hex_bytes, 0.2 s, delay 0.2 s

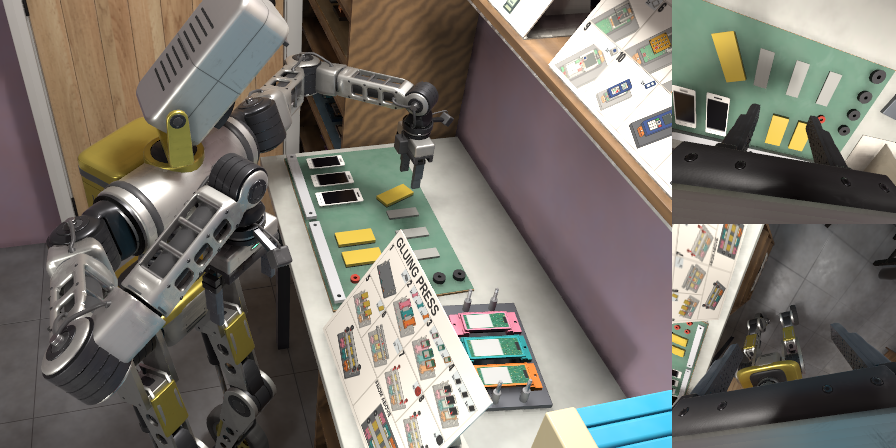R -97 792 740, 0 100 0, -55 0 -84, 110. L 230 1031 1358, 0 100 0, 31 0 -95, 59. Base. Camera 1211, 3 66 75, 100 -5 0

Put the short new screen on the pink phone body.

7FA8167FF80080080000080281180480080080077C8008007FE
